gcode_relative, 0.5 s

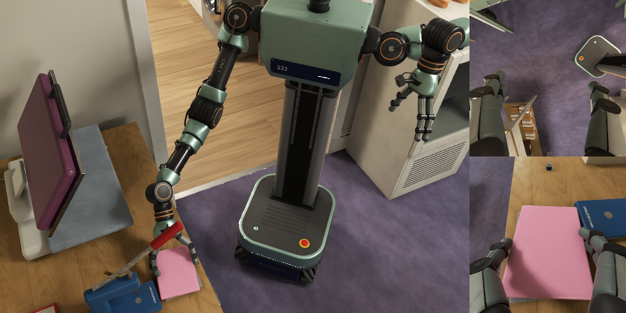R 720 -218 34, 61 46 -64, 65 -76 7, 110, tips 0 -66 145, 12 56 148, -12 66 145. L 329 324 487, 25 -6 -97, -82 -54 -18, 126, tips 0 75 145, 12 -74 147, -12 -74 147. Camera 1322 197 1301, -64 -23 -73, -35 94 1

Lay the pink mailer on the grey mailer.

T1 G91 G1 X0.0 Y-0.1 Z-2.7 A0.0 B0.0 C0.0 S95.3
T1 M100 (thumb) 0.0 -3.0 -0.5
T1 M100 (index) 0.0 -0.4 -0.2
T1 M100 (middle) 0.0 6.4 -1.0
T2 G91 G1 X-0.4 Y-0.2 Z0.2
